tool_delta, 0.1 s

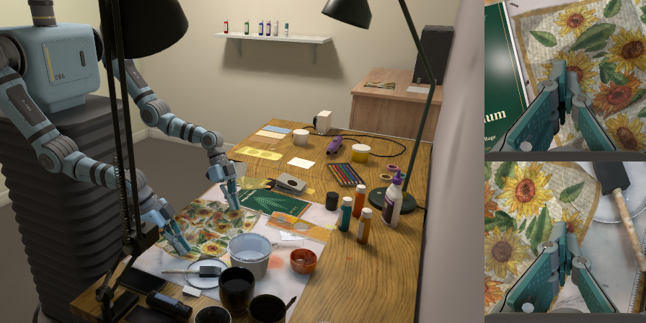R -161 644 825, 54 83 -11, -21 0 -98, 0. L -24 643 1051, 32 83 -45, -72 -9 -68, 0. Camera 670, 0 42 91, 100 -1 0

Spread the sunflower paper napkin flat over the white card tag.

R498499502500499500500 L499500500500499500500
